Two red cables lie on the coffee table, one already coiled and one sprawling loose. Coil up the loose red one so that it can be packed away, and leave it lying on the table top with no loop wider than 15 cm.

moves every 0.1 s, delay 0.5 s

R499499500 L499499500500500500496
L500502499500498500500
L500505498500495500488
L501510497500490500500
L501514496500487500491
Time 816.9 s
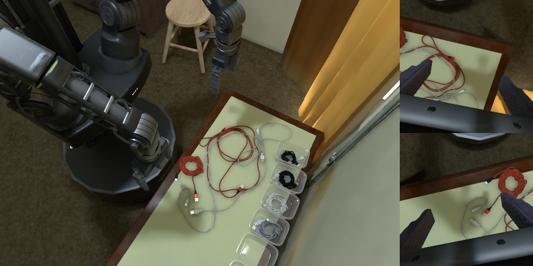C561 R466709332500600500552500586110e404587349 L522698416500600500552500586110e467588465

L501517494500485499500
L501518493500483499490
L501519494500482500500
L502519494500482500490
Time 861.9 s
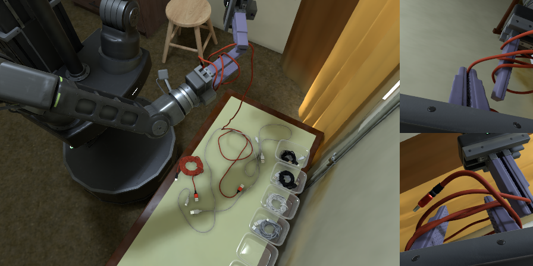C561 R525634381576486563500402478059e405594333 L525615365501508400482598508003e462593489

R493499504500484500500e517517491 L507509500504507533500
R494499503500488500500e512514491 L506508500503506529517
R495499502500493499500e508509494 L504505500502504519500
L501501500501501508500
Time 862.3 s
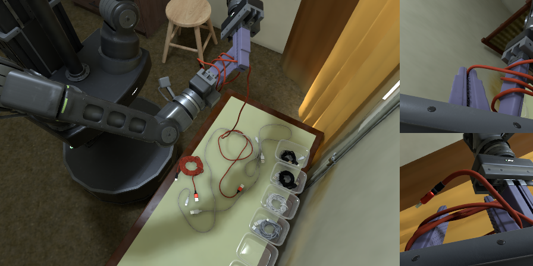C561 R523634383561486578505403478059e410598330 L525619357491516402444581518003e472595483

hold
L499498500
hold
hold
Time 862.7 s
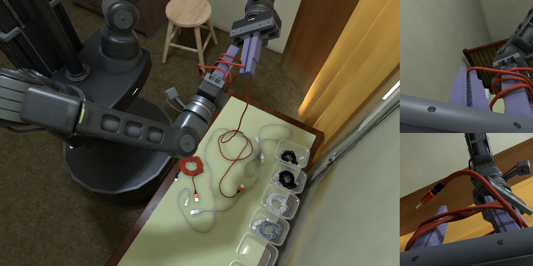C561 R522634383546486588510403480060e415604327 L528623356476514404419551528003e483603480

L500501501500500504500
L501505501500500509500
L503510502500499516500
L505515503499498523500
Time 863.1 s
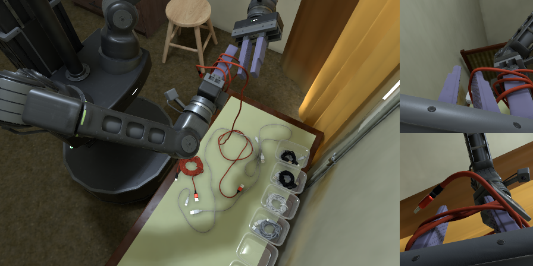C561 R521634384545486588509402480059e415604327 L528623356476514404418549528020e483603480

L507520504499498527500
L509525504500498528500
L508536503500498520500
L502550502500499509500e518529506
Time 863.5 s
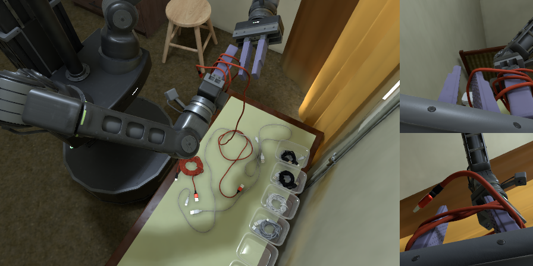C561 R521634384546486588509402480059e415604327 L529625357475511404411537528021e485605480

L498558503500499503500
L497560506500500501540
L496560509500500499540
L496560511500500499540
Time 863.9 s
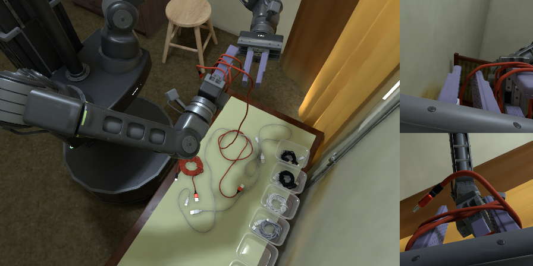C561 R521634384545486588509403480059e416604327 L532637358475501403403502525021e491613482

L495559511501500500540
L496559511501500500536
L496556511
L497551510
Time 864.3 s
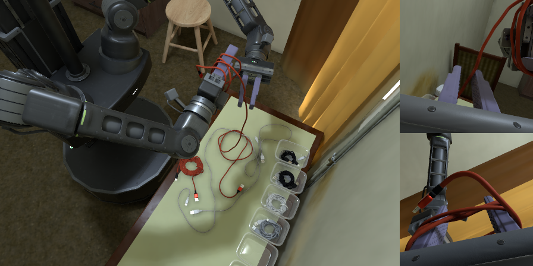C561 R521634384546486588509403480059e415604327 L532664361475500403403500525020e498627485

L497542508
L497531505e503524500
L497517503
L499506501
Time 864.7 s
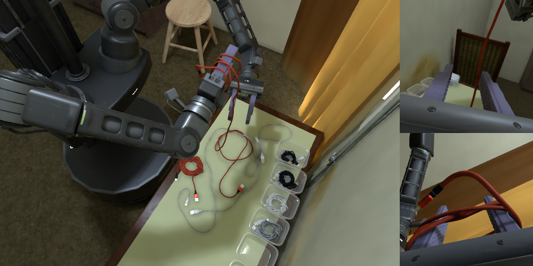C561 R521634384546486588509402480059e415604327 L530690366475500403403500525053e503642486

hold
hold
hold
hold
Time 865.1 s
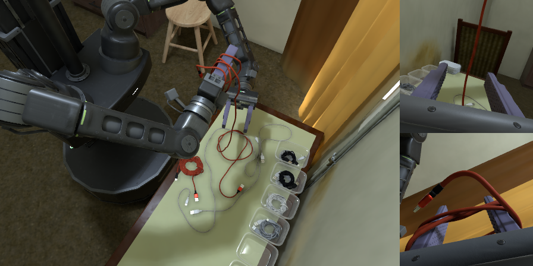C561 R521634384546486588509402480059e415604327 L529704368475500403403500525062e504652486

hold
hold
hold
hold
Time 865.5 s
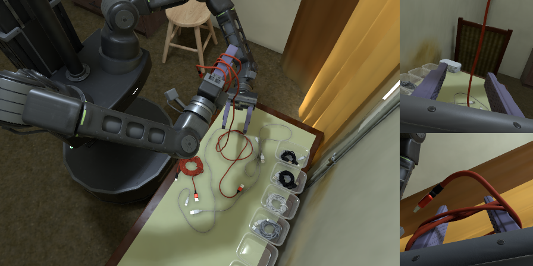C561 R521634384546486588509402480059e415604327 L529705368475500403403500525062e504652486

hold
hold
hold
hold
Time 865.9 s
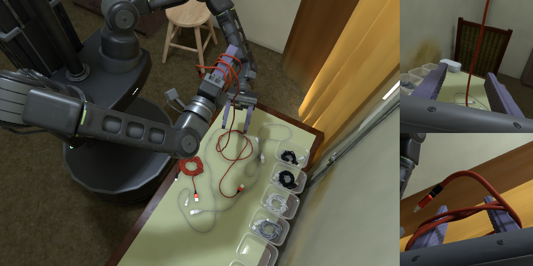C561 R521634384546486588509402480059e415604327 L530705368475500403403500525062e504652486

hold
hold
hold
hold
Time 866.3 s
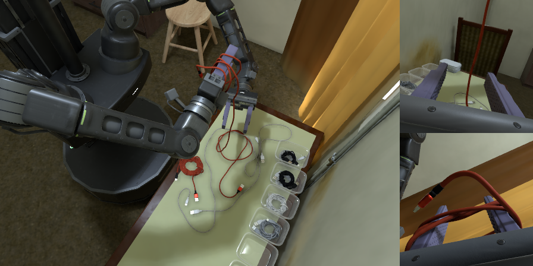C561 R521634384546486588509402480059e415604327 L530705368475500403403500525062e504652486

hold
L499499499500500500493
L496499494
L494499487500500500483
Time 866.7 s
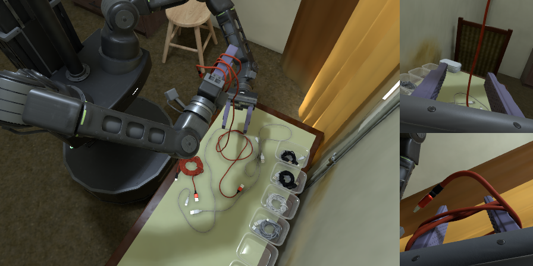C561 R521634384546486588509402480059e415604327 L530705368475500403403500525062e504652486

L491499481
L490499478500500500480
L491499480
L494499485
L496499492
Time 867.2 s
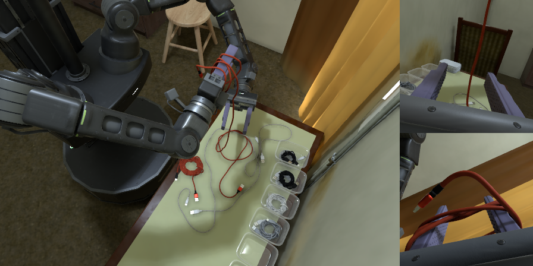C561 R521634384546486588509402480059e415604327 L528705365475500403403499525060e505653485

hold
hold
L499499500500500500460
hold
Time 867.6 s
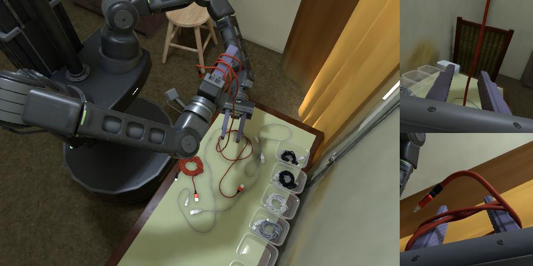C561 R521634384546486588509402480059e415604327 L525705357475500403403499525040e506654481

hold
hold
hold
hold
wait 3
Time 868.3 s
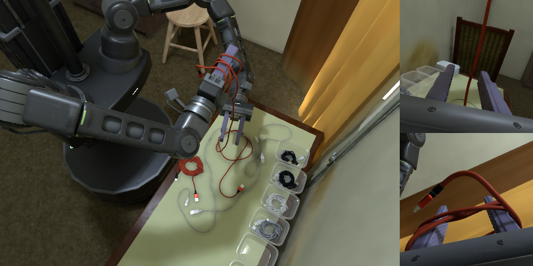C561 R521634384546486588509402480059e415604327 L525705356475500403403499525035e506654481

hold
hold
hold
R500499499500502500500 L499491506500497493500
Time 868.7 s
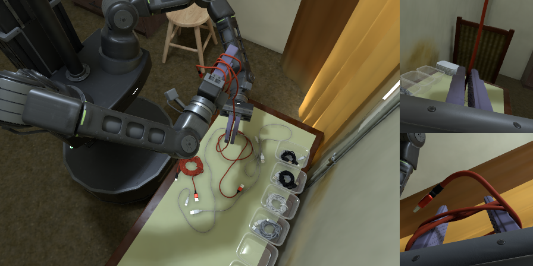C561 R521634384546486588509402480059e415604327 L525705356475500403403499525004e506654481

R501499499500505500500 L499481514499493487500
R501498499500509500500 L499471522499489480500
R503499498500512500500 L498463527499487475500
R504499497500514500500 L497457532499485471500
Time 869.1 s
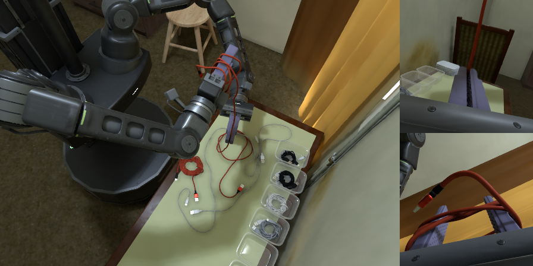C561 R521634384546486588509402480059e415604327 L525705356475500403403499525004e506654481

R504500497500516500500 L497454534499485469500e455495555
R503500497500515500500 L497451535499485468500e451507551
R503500497499513500500 L496449534499487467500e450512544
R502500497499510500500 L491447531501492467500
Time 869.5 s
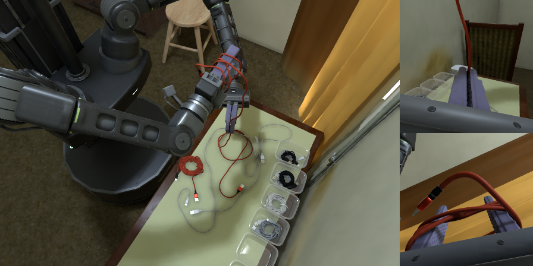C561 R523634383556486581506403479059e411601328 L525693365492504400404528509004e498645497

R501499498500507500500 L486445528503497467500
L485443520504500469500
R499499500500501500500 L487441512504502473500
L492438503503504478500
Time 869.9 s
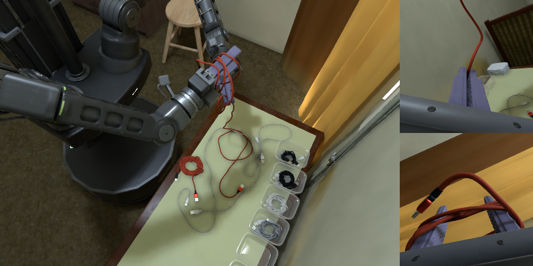C561 R525634382573486567502402478059e405596330 L523672380516502401429569490004e476645520

L497437495501505482500
L502439489500506485500
L506444484500506489500
L511455475500507494500e519470471
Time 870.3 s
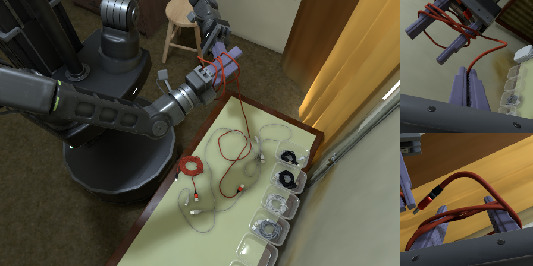C561 R525634381577486563500402478059e404595331 L518648390519501402467594495003e458631525

L516468468501507499500e527471464
L515483463503505503500
L509494462505503507500
R497499501500496500500 L502501464506500515500
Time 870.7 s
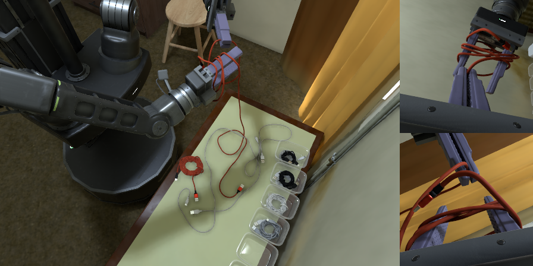C561 R525634382577486563500402478059e404595331 L519623386511501401489599500003e457616518

R496499502500492500500 L496505468507499522500
R494501503500487500500 L498506477506501526500
R492501505500483499500 L503506486505504530500
R492501508499481499500 L507507493504505533500
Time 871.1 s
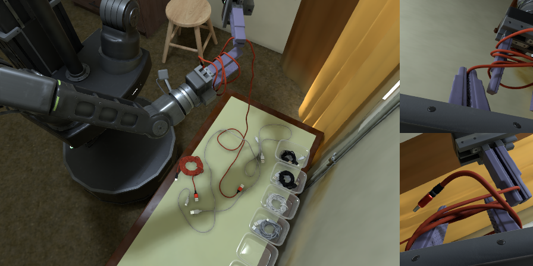C561 R526634381577486562500402478059e404595331 L525615370501506400486599506003e468604501

R491502509499481499500 L510507496504506534500
R491502509499484499500 L510506497504506532500
R491502509499488499500 L510506497503504526517
R492501509498493498500 L508503497502501515500
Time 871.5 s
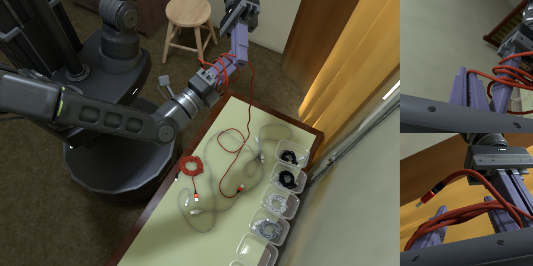C561 R524633381565486575504403477060e408599329 L524618360493515401450585517004e471597488

R493501508 L506499497501499506500
hold
hold
hold
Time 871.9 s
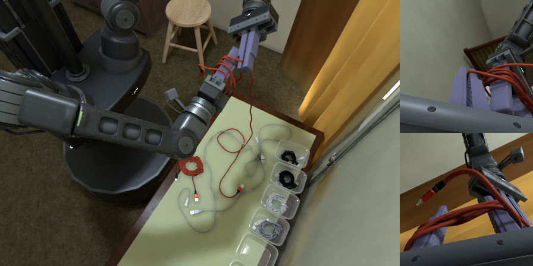C561 R523634382547486587511403478060e415604326 L527622359476515404421554528004e482604483

L501501499500498501500
L502504499500498506500
L504508500499498513500
L506514500499498520500
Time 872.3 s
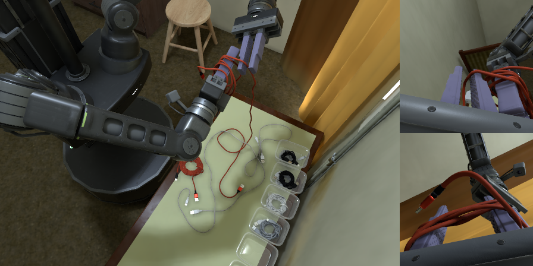C561 R522634383545486588511403479059e416605327 L528622359475514404418550529022e484605482

L506519500500498525500
L506524499500498527500
L506530500499498525500
L503542501499499516500e518528506
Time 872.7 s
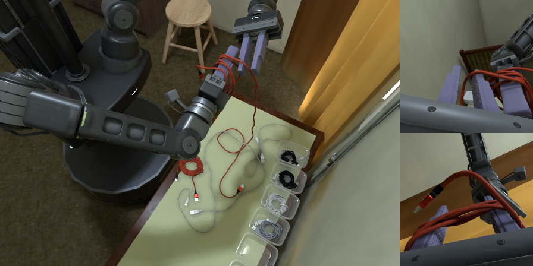C561 R521634383545486588510403480059e416604327 L529624359475512404413541527021e485606482

L499555501500500506500e518531506
L497560503e516531505
L495561505501500500540e514532505
L494560507501500500540
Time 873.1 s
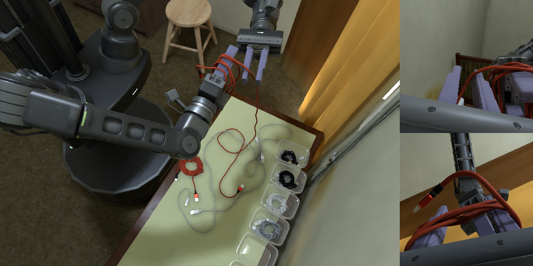C561 R521634384545486588509402480059e416604327 L532634358475501403403505525021e491613483

L494560507500500500540
L494560507500500499540
L494560507501500499532
L494555507501500500500
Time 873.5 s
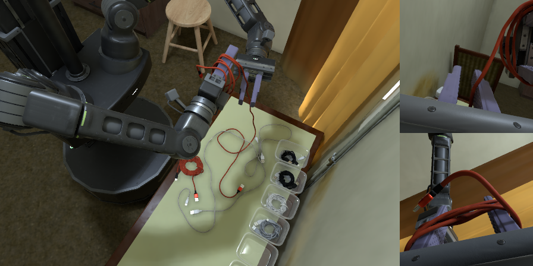C561 R521634384545486588509402480059e415604327 L532660360475500403403500525021e498628486

L495548506
L496538505
L497526503
L498513502
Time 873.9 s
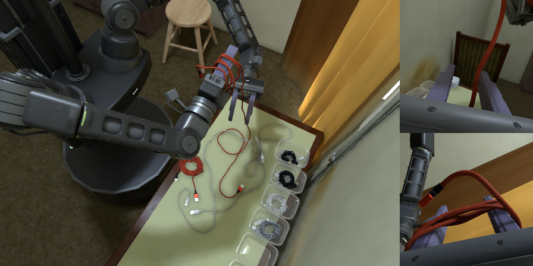C561 R521634384545486588509402480059e415604327 L529687363475500403403500525048e503643487

hold
hold
hold
L504499506
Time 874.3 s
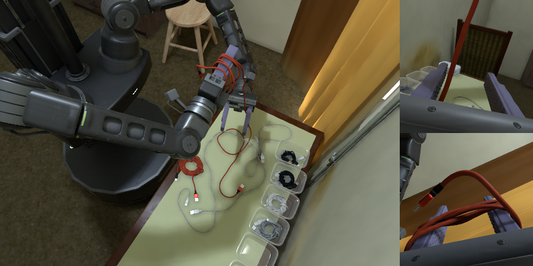C561 R521634384545486588509402480059e415604327 L528705365475500403403500525062e504654486

L509499514
L512499523
L513499529e495500511
L512499532
L510499531
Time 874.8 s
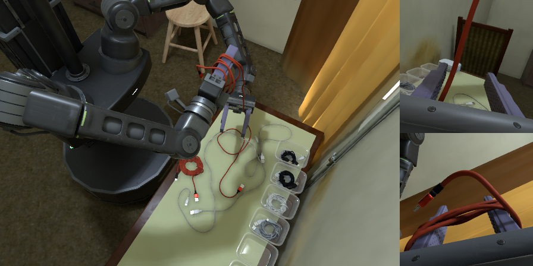C561 R521634384545486588509402480059e416604327 L528706365475500403403500525062e504655486

L507499525
L505499517
L502499509
hold
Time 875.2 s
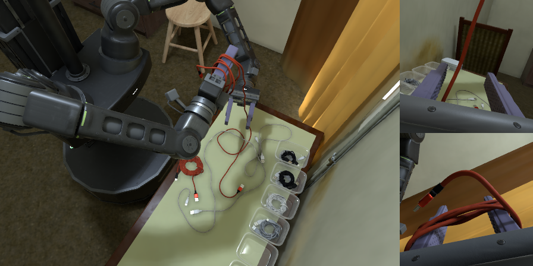C561 R521634384545486588509402480059e416604327 L534706376476501403403500524062e502654491

hold
hold
hold
hold
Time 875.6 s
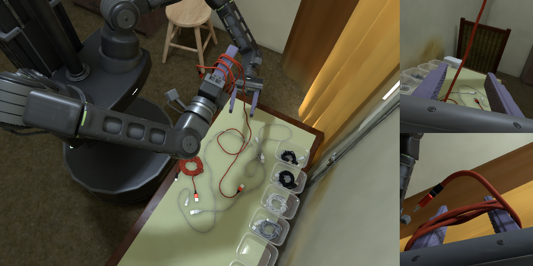C561 R521634384545486588509402480059e416604327 L537706386476501403403500524062e501653493

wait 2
L502499495500500500488
L505499490500500500478
L506499489
L506499490
L503499494
hold
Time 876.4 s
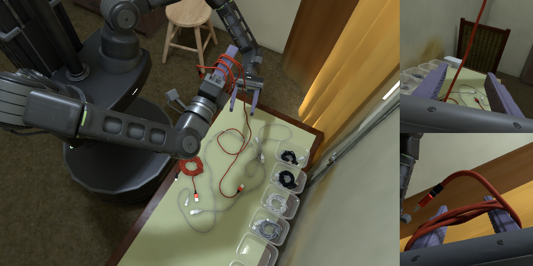C561 R521634384545486588509402480059e416604327 L537706386475500403403500525062e501653492

hold
L499498500500499500460
hold
L499499500500500499500
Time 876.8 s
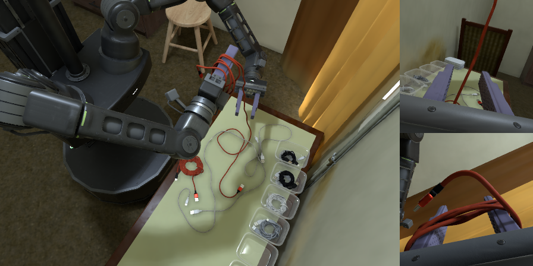C561 R521634384545486588509402480059e416604327 L540706382475500403403499525040e503655489

hold
hold
hold
hold
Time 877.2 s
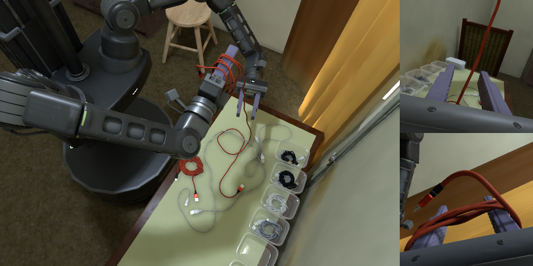C561 R521634384545486588509402480059e415604327 L540705382476500403403499524040e503655489

hold
hold
hold
hold
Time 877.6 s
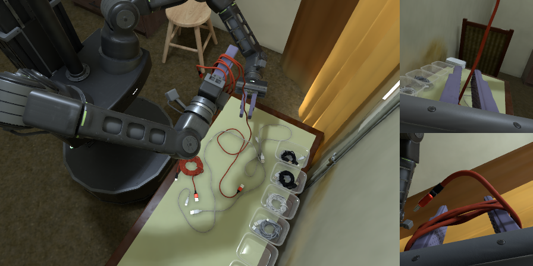C561 R521634384545486588509402480059e416604327 L540706382476500403403500524009e503655489

hold
R499499500500502500500 L495491500500497494500
R500499499500505500500 L491480500499493487500
R501498499500509500500 L485469500499490481500
R503499498500513500500 L481462500500487475500
R504499497500515500500 L478456500500485471500e463477542
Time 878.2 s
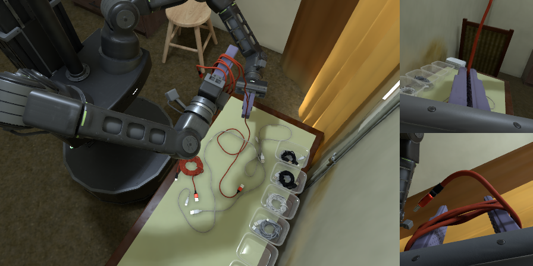C561 R522634384545486588509402480059e416604327 L540705382476501403403501524004e503655489

R504499497500516500500 L476452500499485469500e459492543
R503499497500515500500 L475450502499485468500
R503500497500514500500 L475450505500487468500
R502500497500511500500 L478446514501492467500
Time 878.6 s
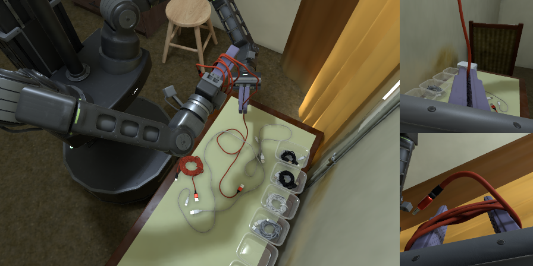C561 R523634383556486582507402479059e411601328 L535693382492504400404528509004e494643502

R501500498500507500500 L481444521503497467500
L484443518504501469500
L487441512504503472500
L492439503503504477500
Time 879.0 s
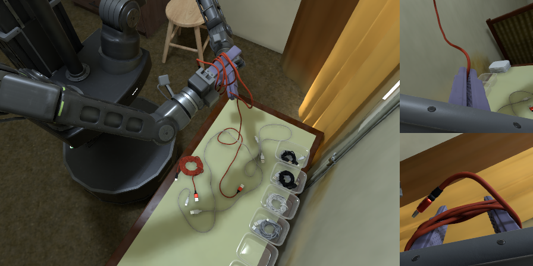C561 R525634382573486567502402478059e405596330 L524672383516503401428569490004e475643520

L496438495502505482500
L501439488501506486500
L506445483500506489500
L512456475500507494500
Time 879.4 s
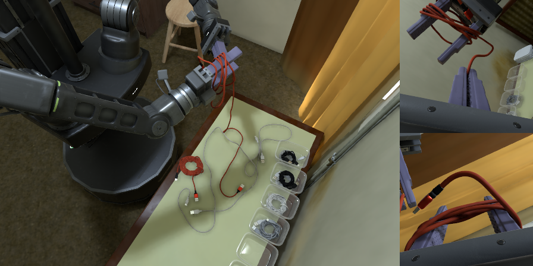C561 R525634381577486562500403478059e404595331 L518648391518501402467594495004e458631525

L516469468501507499500
L514483463503505503500e524472462
R498499500 L509494462505502507500
R497499501500497500500 L502500464506500514500
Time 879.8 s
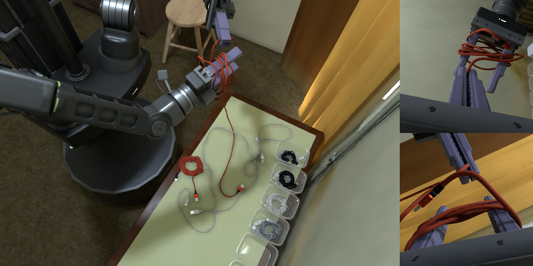C561 R525634381577486562500403478059e404595331 L519623386511501401489599500004e457616518

R496499502500492500500 L496504468507500521500
R494500504500487500500 L498506477506501527500
R492501506500483499500 L503506485505503531500
R492502508499480499500 L508506492504505533500
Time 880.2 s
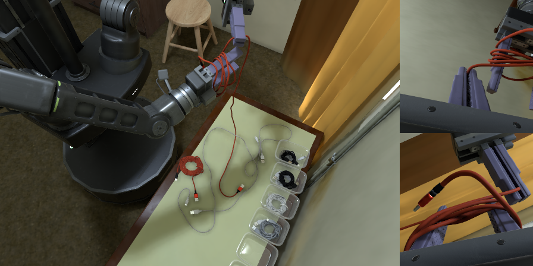C561 R525634381577486562500403478059e404595331 L525615371502506400486599506004e467604502

R491502509499480499500 L510506495504506534500
R491502509499484499500 L511507497503505532500
R491502508498489498500 L510506497503504527516
R492501508498494498500 L508502497502501516500
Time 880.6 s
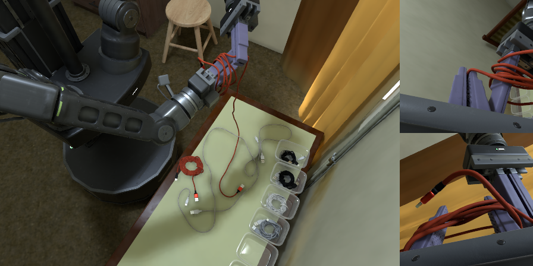C561 R524633381565485574505403477059e407599328 L524618361493516401450585517004e470597488

hold
hold
hold
R498500502 L501500499
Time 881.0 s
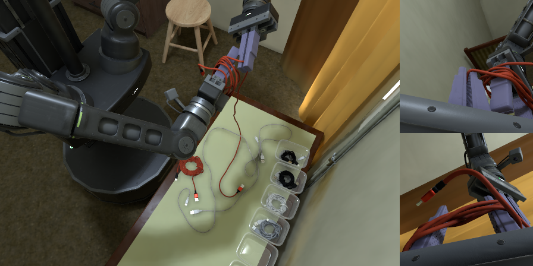C561 R522634382547485587511403478060e415604326 L527622360475515404421553529004e482604483

L500501500500499501500
L501504500500499506500
L503509499500499513500
L505514499499498520500
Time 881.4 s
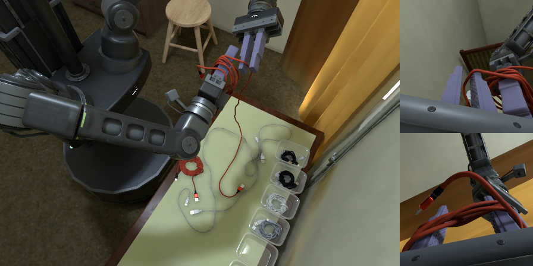C561 R521634384545486588511403479059e415605326 L528622359475514404418550528020e483604482

L507518499499498526500
L508524499500497528500
L508531498500497526500
L503544499500499517500e518529505
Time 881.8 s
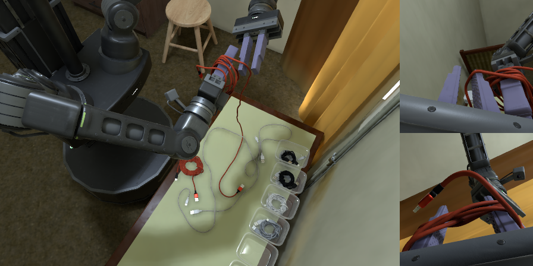C561 R521634383546486588510403479059e415605326 L529624359475512404413542528021e485606482

L499556501
L498561504
L496560505500500500540
L495561506500500500540
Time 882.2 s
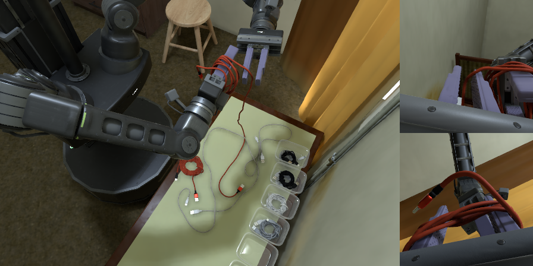C561 R521634384545486588510403479059e415604326 L532634358475502403403505525020e491613483

L494561507500500500540
L494560507501500500540
L495559507501500500536e509537501
L496555506e507536500
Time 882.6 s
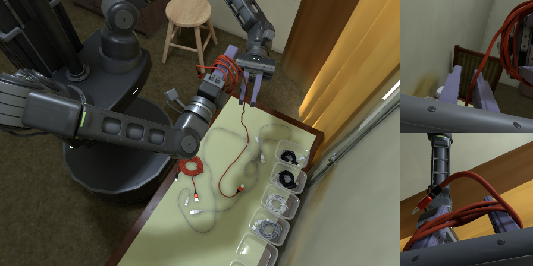C561 R521634384545486588510403480059e415605326 L532660360475500403403500525020e498628485

L496549506e505534499
L496538504e503526498
L497526503
L498512501
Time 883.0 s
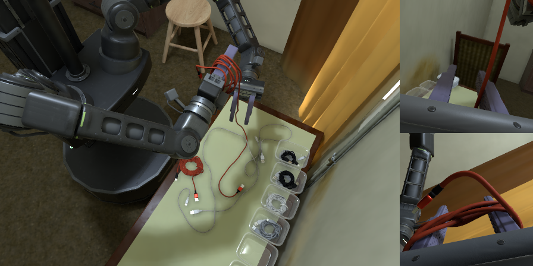C561 R521634384545486588509403480059e415604326 L530687363475500403403500525044e503644487

hold
L499499500
hold
hold
